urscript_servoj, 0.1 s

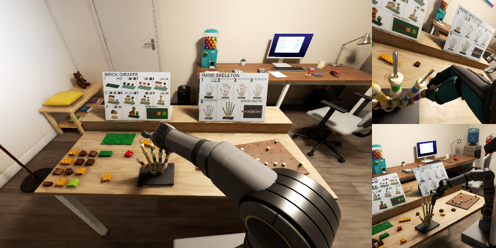R joints -15 1 20 112 -33 49 95, 444 194 939, 7 29 -95, 80 -59 -12, 6, tips 13 30 104, 20 48 105, 6 48 105. Torso joints 431. Base. Camera 25 153 1415, 78 -6 -62, -7 -100 0
servoj([-0.2631, 0.0120, 0.3409, 1.9474, -0.5784, 0.8487, 1.6642])
rq_move(236)
set_thumb([0.013, 0.030, 0.104])
set_index([0.020, 0.048, 0.105])
set_middle([0.006, 0.048, 0.105])
set_torso([0.431])
set_base([0.000, 0.000, 0.0000])

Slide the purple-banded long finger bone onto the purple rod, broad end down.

servoj([-0.2631, 0.0100, 0.3408, 1.9498, -0.5782, 0.8485, 1.6645])
rq_move(221)
set_thumb([0.013, 0.027, 0.104])
set_index([0.021, 0.051, 0.105])
set_middle([0.006, 0.051, 0.105])
set_base([0.000, 0.000, -0.0001])
